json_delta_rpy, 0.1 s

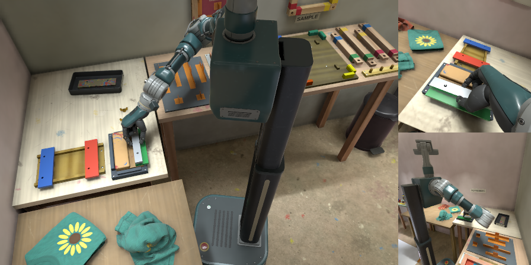R 399 -14 62, -11 36 -93, 94 34 2, 11, tips 17 29 124, 16 65 125, 6 45 63, -10 43 56, -22 42 51. Base. Camera 60 687 1005, 9 -63 -77, -99 -12 -1

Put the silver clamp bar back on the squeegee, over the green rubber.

{"arm": {"position": {"x": 0.8, "y": 0.3, "z": -3.1}, "grip": 0.01}}
